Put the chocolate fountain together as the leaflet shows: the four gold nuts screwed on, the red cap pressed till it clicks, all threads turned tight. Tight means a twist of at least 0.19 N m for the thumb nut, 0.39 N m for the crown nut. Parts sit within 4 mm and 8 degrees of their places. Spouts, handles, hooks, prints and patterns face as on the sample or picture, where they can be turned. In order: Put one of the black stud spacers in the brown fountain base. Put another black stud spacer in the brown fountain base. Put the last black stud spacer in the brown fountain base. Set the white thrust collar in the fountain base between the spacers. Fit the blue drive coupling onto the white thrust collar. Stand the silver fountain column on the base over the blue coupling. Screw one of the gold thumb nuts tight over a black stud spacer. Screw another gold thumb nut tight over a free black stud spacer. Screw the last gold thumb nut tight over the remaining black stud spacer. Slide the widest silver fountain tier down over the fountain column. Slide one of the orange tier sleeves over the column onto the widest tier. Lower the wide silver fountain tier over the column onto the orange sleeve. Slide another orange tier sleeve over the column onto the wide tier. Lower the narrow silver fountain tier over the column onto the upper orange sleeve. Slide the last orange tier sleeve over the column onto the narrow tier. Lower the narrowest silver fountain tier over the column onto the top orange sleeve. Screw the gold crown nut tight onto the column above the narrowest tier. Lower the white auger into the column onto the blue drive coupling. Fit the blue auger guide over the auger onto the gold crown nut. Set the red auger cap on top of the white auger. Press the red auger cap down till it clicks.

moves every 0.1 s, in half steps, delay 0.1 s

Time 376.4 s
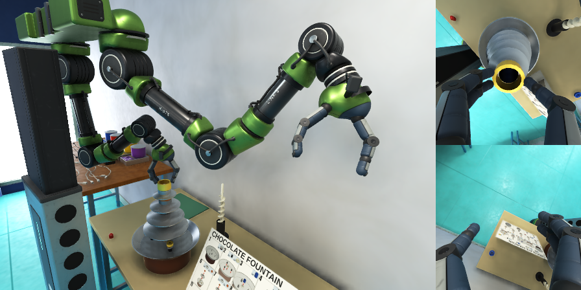C516 R550535351469585458407481531097t500442646i512556647m488556647e498547405 L443604476499600501600500504047t500533646i512469647m488469647e357589506

L498500499501372498500t500499500
L500506500501372498500t500501500
L500514500501430498500
L500522500501508498500
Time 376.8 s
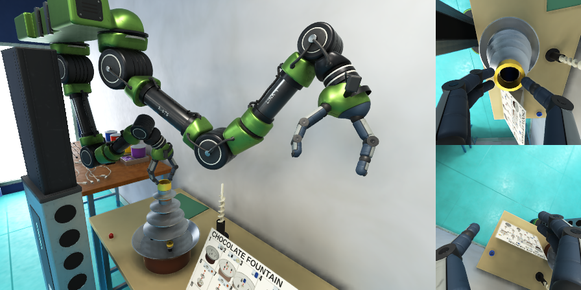C516 R549535350469585458407481531097t500442646i512556647m488556647e498547405 L443603475500600500584500554043t500530645i512469647m488470647e362588502

L496522501502578501500t500501500
L493518502500616500500
L493508502499632502500t500502501
L496494501499630502500
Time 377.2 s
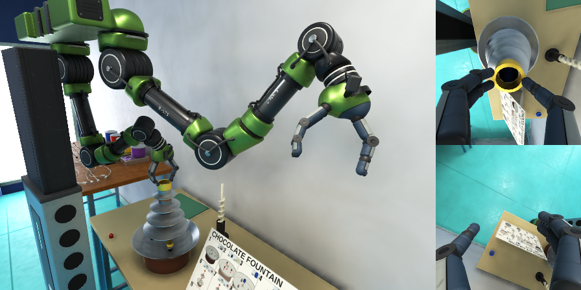C516 R549535351469585458407481531097t500442646i512556647m488556647e498547405 L443605475500600501588499547045t500531645i512469647m488469646e360588504

L498488499500572500500
L499488497498494499500
L499490497498426499500
L497492497498388499500
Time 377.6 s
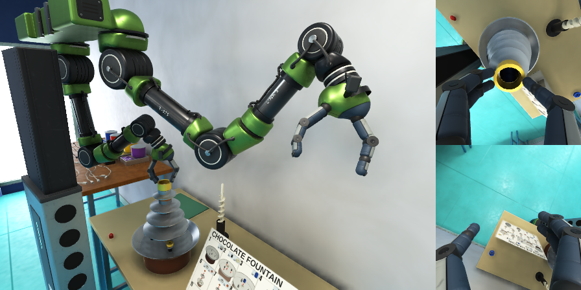C516 R550535351469585458407481531097t500442646i512556647m488556647e498547405 L443604476500600501600500504045t500532646i512470647m488470647e357589506

L496498499501372498500t500499500
L498504499501372498500
L500514500501430498500
L500522500501510498500
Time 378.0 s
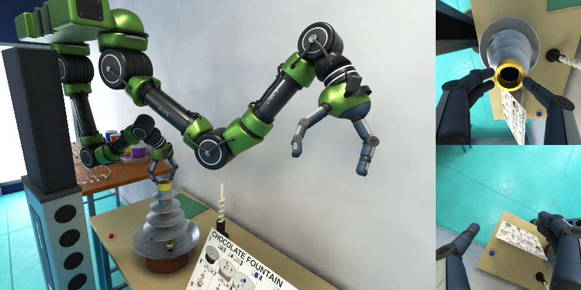C516 R549535350469585458407481531097t500442646i512556647m488556647e498547405 L443603475499600500579501562045t500532646i512470647m488470647e362588502

L497522501500578500500
L496518501500616500500
L493508502500630500500
L496492501500630500500m500501500
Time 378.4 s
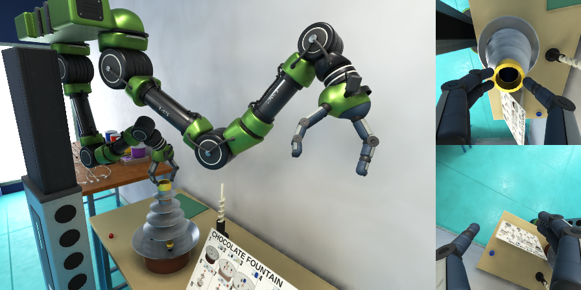C516 R549535351469585458407481531097t500442646i512556647m488556647e498547405 L443605475500600500588500547048t500534645i512468647m488469647e360588504

L498480499501572498500t500495500
L497478497499496497500t500493499
L497482497499426497500t500493499m500502500
L495492496499388497500t500495499
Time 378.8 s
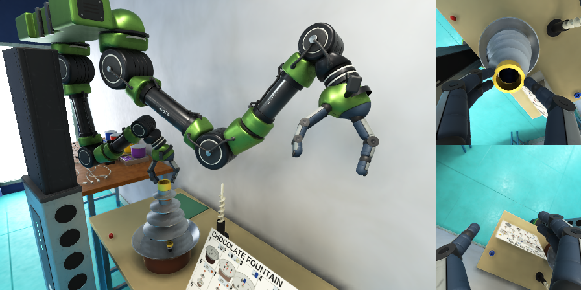C516 R550535351469585458407481531097t500442646i512556647m488556647e498547405 L443604476499600501600501504047t500533646i512469647m488469647e357589506

L498500499501372498500t500499500
L500506500501372498500t500502500
L500514500501430498500
L500522500501510498500
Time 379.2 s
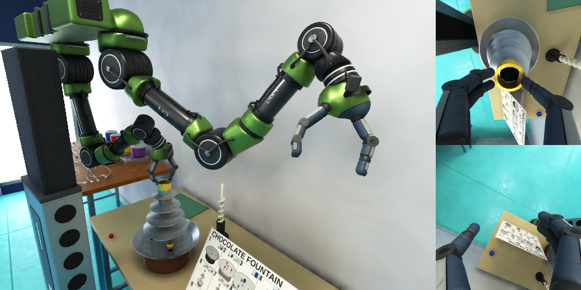C516 R549535350469585458407481531097t500442646i512556647m488556647e498547405 L443603475499600500579501561043t500530645i512469647m488470647e362588502

L496522501500578500500
L494518500500616500500t500502501
L496508501499630502500t500503501
L496496501499630502500t500502502
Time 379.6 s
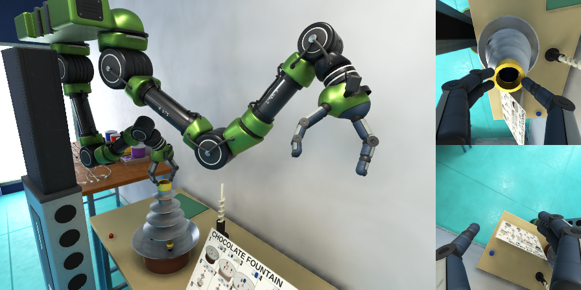C516 R549535351469585458407481531097t500442646i512556647m488556647e498547405 L443604475501600500588499547044t500530644i512469647m488469647e360588504

L498490499499572502500t500502502
L498488499500494500500
L499490497498426499500
L497494497499388497500
